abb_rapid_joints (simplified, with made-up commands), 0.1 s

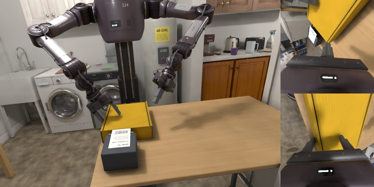R joints 64 41 -103 85 -38 3 -48, 462 -105 66, 3 46 -89, 6 89 46, 83. L joints 69 55 -110 101 -12 -6 -31, 511 116 145, 41 -56 -72, -28 67 -68, 0. Torso joints 883. Base. Camera 1169 -1 436, -93 7 -35, 10 99 -8
T_ROB_R: MoveAbsJ [63.7,41.4,-103.0,85.1,-38.3,2.7,-47.6], v10, fine, tool0;
T_ROB_R: g_MoveTo 82.8;
T_ROB_L: MoveAbsJ [69.0,55.1,-109.6,100.9,-12.2,-5.7,-30.7], v10, fine, tool0;
T_ROB_L: g_MoveTo 0.0;
Set_torso [882.6];
Set_base [0.0,0.0,0.0];

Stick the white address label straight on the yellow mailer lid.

T_ROB_R: MoveAbsJ [63.5,42.4,-102.8,85.3,-37.7,3.9,-48.4], v40, fine, tool0;
T_ROB_L: g_MoveTo 0.4;
Set_base [0.0,-0.2,0.0];
